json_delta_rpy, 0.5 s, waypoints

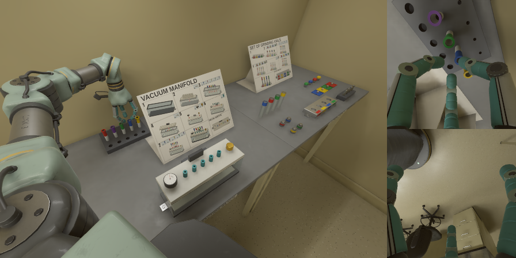R 334 -429 441, 0 0 -100, 14 -99 0, 142, tips 0 -84 145, 73 42 146, -72 42 146. L 421 658 116, 0 -1 -100, 32 95 -1, 26, tips 0 21 146, 18 -11 146, -18 -10 147. Base. Head 35 42. Camera 93 49 612, 60 43 -68, 58 -82 0

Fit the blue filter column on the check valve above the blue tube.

{"right": {"position": {"x": -0.8, "y": -0.2, "z": 0.2}, "rotation": {"roll": 0.1, "pitch": 0.1, "yaw": 0.0}, "thumb": {"thumb_x": 0.0, "thumb_y": -0.1, "thumb_z": -0.1}, "index": {"index_x": 0.1, "index_y": 0.0, "index_z": -0.1}, "middle": {"middle_x": 0.0, "middle_y": -0.8, "middle_z": 0.0}}, "left": {"position": {"x": 11.0, "y": 10.0, "z": -7.2}, "rotation": {"roll": 0.5, "pitch": -0.3, "yaw": 0.0}, "thumb": {"thumb_x": 0.0, "thumb_y": 0.1, "thumb_z": 0.0}, "index": {"index_x": -0.4, "index_y": 0.7, "index_z": 0.2}, "middle": {"middle_x": -0.4, "middle_y": -0.2, "middle_z": 0.0}}, "base": {"forward": 0.2, "left": 0.0, "turn_left": 0.0}, "head": {"pan": 0.1, "tilt": 0.0}}
